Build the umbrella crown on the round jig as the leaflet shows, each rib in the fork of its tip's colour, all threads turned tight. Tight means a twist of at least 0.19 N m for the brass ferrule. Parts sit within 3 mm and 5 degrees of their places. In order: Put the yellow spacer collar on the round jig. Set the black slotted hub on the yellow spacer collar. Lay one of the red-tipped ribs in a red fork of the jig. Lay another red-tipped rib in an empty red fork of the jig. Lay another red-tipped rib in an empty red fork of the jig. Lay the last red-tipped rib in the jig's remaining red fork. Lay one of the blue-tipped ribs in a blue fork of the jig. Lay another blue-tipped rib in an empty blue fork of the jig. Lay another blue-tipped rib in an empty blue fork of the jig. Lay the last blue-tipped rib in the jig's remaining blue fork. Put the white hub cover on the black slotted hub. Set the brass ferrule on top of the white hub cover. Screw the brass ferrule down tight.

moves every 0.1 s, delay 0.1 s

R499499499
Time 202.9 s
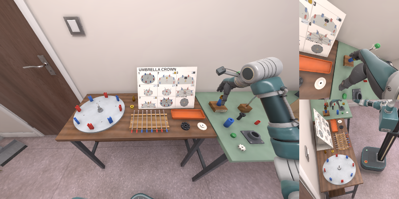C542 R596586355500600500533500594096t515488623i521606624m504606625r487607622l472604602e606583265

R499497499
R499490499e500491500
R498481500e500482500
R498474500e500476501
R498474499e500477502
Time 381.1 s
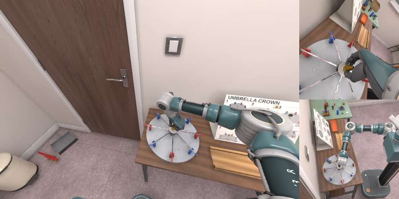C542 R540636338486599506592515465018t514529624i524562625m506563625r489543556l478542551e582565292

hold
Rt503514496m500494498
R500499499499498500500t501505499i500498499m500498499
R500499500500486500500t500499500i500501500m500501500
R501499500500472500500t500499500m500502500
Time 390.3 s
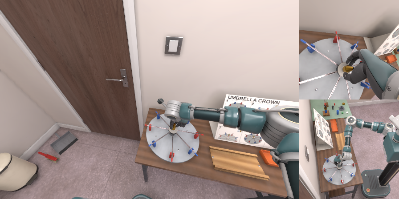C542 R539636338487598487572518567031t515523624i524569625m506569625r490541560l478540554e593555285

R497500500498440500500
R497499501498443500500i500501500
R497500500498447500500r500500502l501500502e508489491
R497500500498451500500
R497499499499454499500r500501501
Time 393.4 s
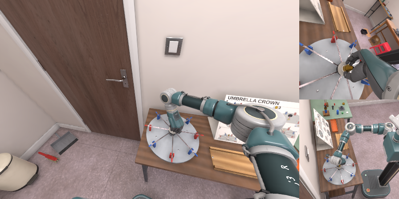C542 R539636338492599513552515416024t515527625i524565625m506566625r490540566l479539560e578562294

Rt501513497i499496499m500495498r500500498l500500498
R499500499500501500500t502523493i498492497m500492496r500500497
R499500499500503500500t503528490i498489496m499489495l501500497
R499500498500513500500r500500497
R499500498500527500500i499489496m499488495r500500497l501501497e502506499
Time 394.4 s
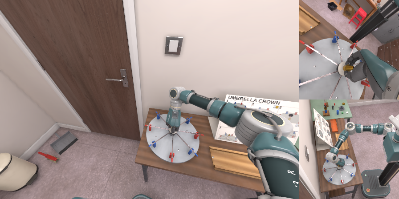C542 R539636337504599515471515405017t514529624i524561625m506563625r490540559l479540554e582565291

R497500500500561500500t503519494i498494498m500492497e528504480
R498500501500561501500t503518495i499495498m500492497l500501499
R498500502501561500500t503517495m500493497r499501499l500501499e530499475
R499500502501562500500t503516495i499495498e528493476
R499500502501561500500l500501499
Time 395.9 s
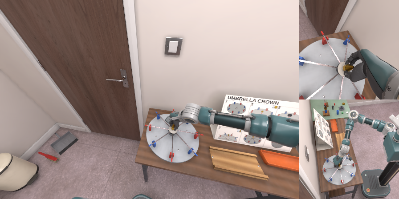C542 R538637338502599484481516597017t516530624i524562624m506562624r490543556l478542551e604554275

R502499501500559500500
R502499501500561499500t501520494
R502499500500561499500t502519494e474512523
R502499499500561499500i499494498m499493497
R502499498500561500500t503519494i499495498e474514519
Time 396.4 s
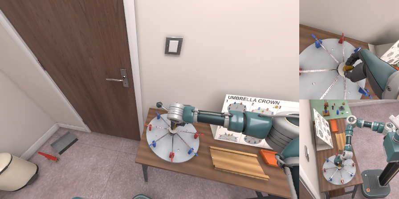C542 R539636338488599489572516567018t514529624i523561625m506562624r490543556l478542551e595558284

R501499498500562500500t503518494
R501499497499562500500m500494498e476517514
R500500496499561500500m500493498e476509514
R500500497499548500500t503520493m500492497e483501510
R500499497499526499500t503521493i499494498
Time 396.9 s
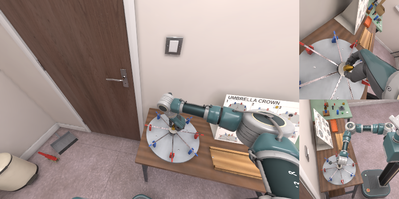C542 R539636338485599506594516471018t514529624i523562624m506563625r490543556l478542551e584565291

R500499498i499493498
hold
hold
Rt502511497i499497499m500495498
R500499498499497500500t500501500i500500499m500499500
R500499499499486500500t500499500i500501500m500501500
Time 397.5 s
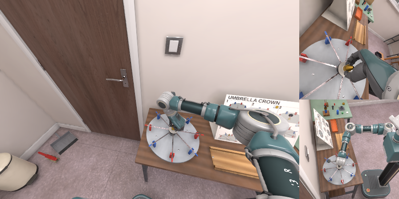C542 R539636338486599507590515459018t514529624i523562625m506563625r490543556l478542551e581565292

R500499500499471500500t500499500i500502500m500502500
R500500501500456500500t500499499i500503500m500503500e514487493
R500500501500445501500t499499499i500503500m500503500
R500499501500440501500t499498499i500503500m500503500e523483486
R499499502499439501500t499498500
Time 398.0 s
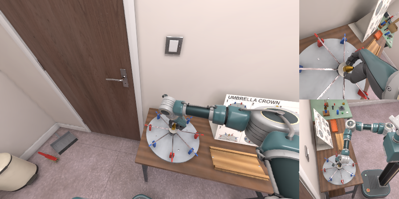C542 R540636338483599496596517523026t514525624i523565624m506566625r490543556l478542551e586560290

R498499502498439501500e526487481
R497499502498438501500m500501500
R497499501498438500500t501500500i500501500m500501500r500499502l500499501e521489481
R497501500498439500500i500502501m500502501r500498506l501498505
R496500501498444500500r500499505e513490487
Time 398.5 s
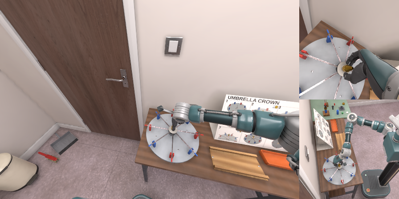C542 R539636338495598480526521594029t514523624i523567624m506568625r490543557l478541551e598554281

R496500500499448500500i500502501r500497504l500499503e506489493
R496499500499451500500r500498504l501498503e503491496
R497499499499453499500e503500497
R498499498499454499500t500500501l501499502
R498500498500454500500r500500502l500500501
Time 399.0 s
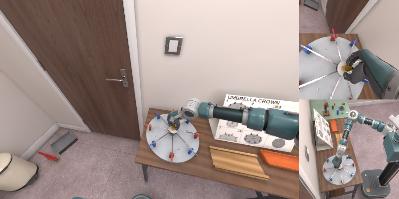C542 R539636338513597481444523580031t515524624i523569626m506569626r490539564l479538558e602550277

R498501498500454501500
R498500497500453501500r500501501l500501501e499542500
R498500496500449501500r500501501
R500501495500444501500l500501501
R499499497500440501500
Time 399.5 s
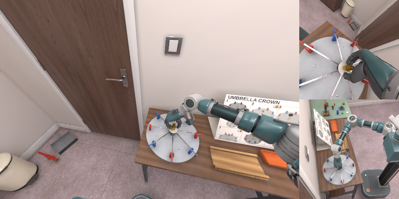C542 R538636338520598497403521512031t515523625i523569626m506569626r490540566l479539559e601563277

R498500497499438501500
R499499497499438502500
R501499497499438502500e471500523
R501500498498438501500e470491522
R501500499498438499500
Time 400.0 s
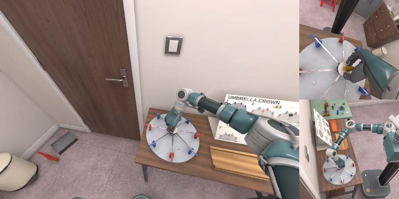C542 R539636337509599514442517420031t515523625i523569626m506569626r490540566l478539559e590568286

R501499500499439499500e474490517
R501499500500443499500
R501499500500462499500
hold
R500500500500497499500
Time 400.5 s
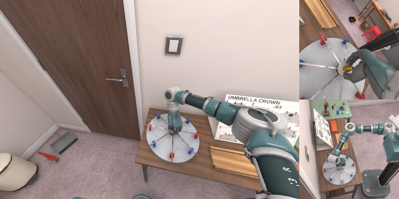C542 R539636337496599515523515404031t515524625i523569626m506569626r490540566l478539559e580564293

hold
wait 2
Rt500507500i500494500m501494500
R499499499500501500500t500512500i500489500m500489500
Rt501511498i500495499m500495498r500500499
R499500499500501500500t502523492i499491496m499492495r500500497l501500498
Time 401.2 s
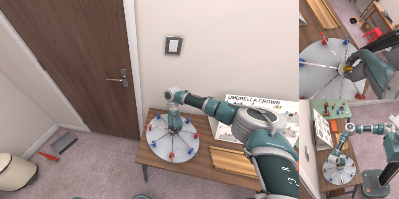C542 R539636338496599515524515404022t515527625i523564626m506564626r490540566l478539559e579564293

Rt504532486i498489495m499487493
R499500498500501500500t504533485i498487495m499486493r500500497l501500497
Rt504534484i498486495m500485493r500500497
R499499497500503500500t504534484r500500497l501500498
R498499497500513500500t504535483r500500497l500500498
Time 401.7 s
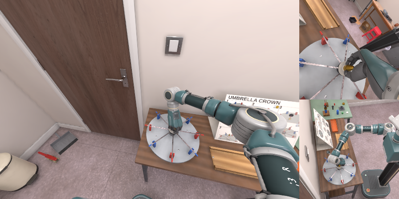C542 R539636338496599515522516404016t515531624i523561624m505563624r490540562l479539556e579564293

R498499498500527500500r500500497l500500498e504503498
R498499498500543500500m499484493l500500498
R497499498500554500500r500501497l500501498e518507488
R497500499501560501500
R497500499501561501500e528505481
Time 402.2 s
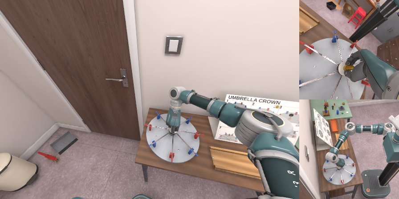C542 R539636338505599514470515406016t515531624i524561624m506563624r490540558l479540553e584566290

R498500500501562501500t504533484m500484493r499501499l500501499
R498500501500562500500e530499476
R498500502501562500500
R499500502501561500500r500501499l500501499e526491477
R500499502501556500500
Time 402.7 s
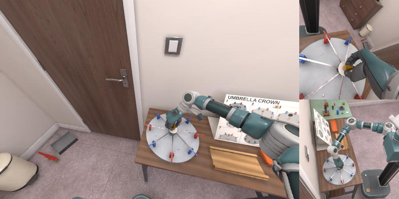C542 R538636338515599502403516480016t515531624i524561624m506564624r490542557l478541552e598567280

R500499503501552500500
R500499503501549500500e511482489
R501499503501546500500
R501499503501544500500e503492497
R501499503501544499500
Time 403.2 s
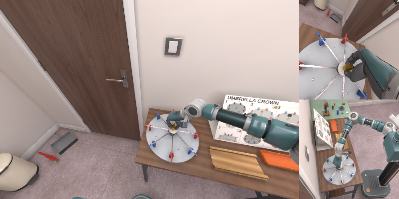C542 R538638338511599490424515563016t516531624i524562624m506564624r490542556l478542551e606560273

R502499503500546499500
R502499503500547499500
R503499502500552500500t502534485r500501500
R503499502501558500500
R504499501500561499500e479510521
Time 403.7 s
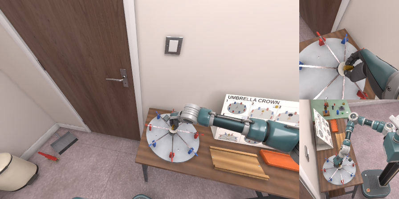C542 R538636338500599484492516598016t516531624i524561624m506563624r490543556l478542551e605561274

R504498500500562499500e476509523
R504499499500562499500e472511524
R504499497500562499500t505534484i498489495m499486493e473514521
R504499496499562500500t507533485i498490496e472517519
R503499495498562500500e473510518
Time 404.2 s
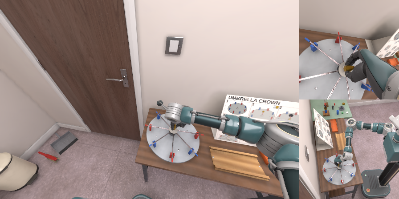C542 R539637338486599492581516556016t509531623i524559624m507564624r490543556l478542551e594568284

R502499494498562500500t512532486m499483493e473495519
R501498493498559500500t515532486m498482492e476490517
R500498493498539500500e485495510
R500498496498517500500t519530487i496490496m498485493
hold
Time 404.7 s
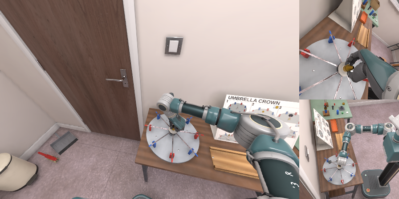C542 R539637337485599506593516466012t505534622i525560624m505561624r490543556l478542551e582568291

Rt520529487i496488495m501490495
hold
Rt511515496i498493498m500495498
Rt496500500i501498500m499502501
Rt495499500i501499500m499504502
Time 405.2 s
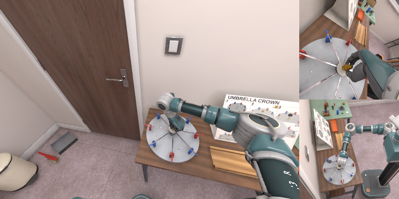C542 R539637337485599505592516463011t509533623i523563624m506557622r490543556l478542551e582568292

Rt497499499i501500499m499505501
Rt500499499i500502499m500504500
Rt501499499i500503500m500504500
Rt505490501i500509501m500510501r500498503l501498502
Rt509483502i500515502m500516502r500497504l500499503
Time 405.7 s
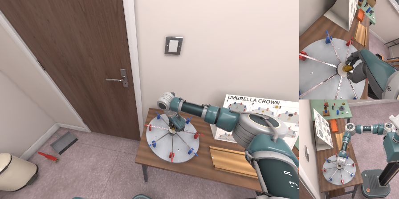C542 R539636337485599505592516463019t504530622i524564624m505563623r490543556l478542551e582568292

Rt511477501i499519501m501519502r500498506l501498506
Rt506486501i499513500l500500504
Rt502495500r500500503l500500502
Rr500500502l500500502
Rt500501500r500500502
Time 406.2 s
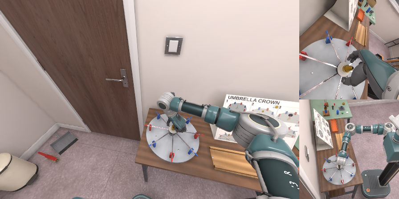C542 R539636337485599505592516463061t514509624i524584625m506584625r490540563l478540557e582568292

Rr500500502
Rr500500502l500500501
hold
R499496500501499500500e500494501
R498490500501497500500l501499501e499484503
R498478500500492500500e500470503
R498466499500488500500
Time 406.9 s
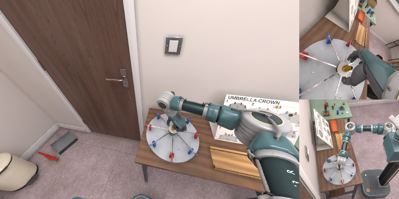C542 R539634337485599506593516466060t514509624i524584625m506584625r490540566l479539559e582565292

R498456496500481499500
R497453490500472497500e506446493
R496459483500464495500e506443490
R494470475500460494500
R492483470500459494500
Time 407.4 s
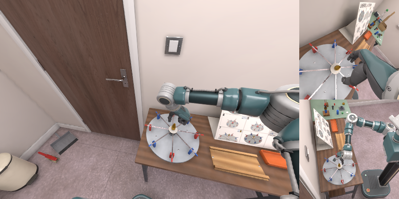C542 R539614333488599499599512510061t514509624i524584625m506584625r490540566l479539559e585542289

R493487470502459494500
R493489471503461494500e515484483
R493489473503464495500e517484481
R493491478502471496500
R495494485502480497500
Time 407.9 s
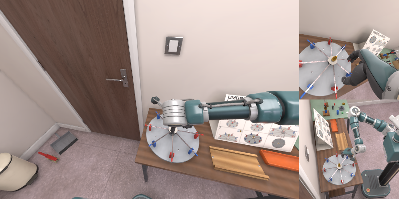C542 R536607318498600499571502570061t514509624i524584625m506584625r490540566l479539559e593533281

R497497492501489498500
hold
R498499499500499500500
hold
R499500499
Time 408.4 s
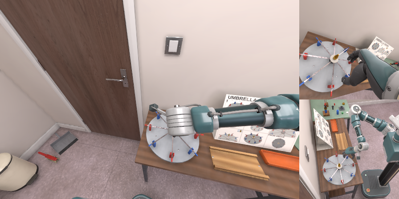C542 R535606316500600500560500580061t514509624i524584625m506584625r490540566l479539559e596531278

R499500499
hold
hold
hold
hold
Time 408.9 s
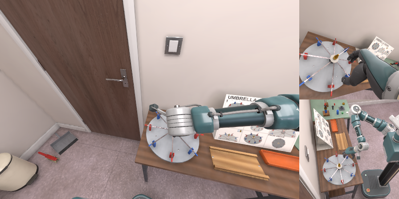C542 R535606315500600500560500580061t514509624i524584625m506584625r490540566l479539559e596531278

done
